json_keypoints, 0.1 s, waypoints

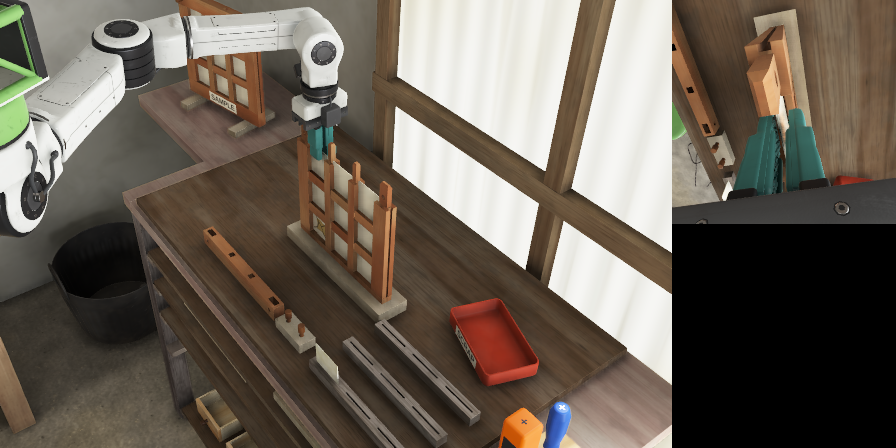R 913 -145 1118, 0 0 -100, 92 -40 0, 11. Base. Camera -144 -819 1980, 66 40 -64, 51 -86 0
{"arm": {"points": [913.0, -145.1, 1238.0, 898.8, -139.1, 1118.1, 926.8, -151.3, 1118.0]}, "base": [0.0, 0.0, 0.000]}

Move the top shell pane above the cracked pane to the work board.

{"arm": {"points": [911.5, -145.5, 1237.7, 902.3, -141.4, 1117.6, 922.6, -150.2, 1117.8]}}
